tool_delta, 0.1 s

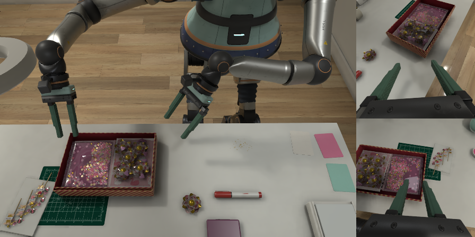R -341 613 371, 5 79 -61, -100 1 -6, 34. L -21 639 410, -55 74 -39, -58 0 81, 80. Camera 731, -2 83 56, 100 2 0

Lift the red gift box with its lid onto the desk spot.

R501521516495492504500 L498517523498508503500
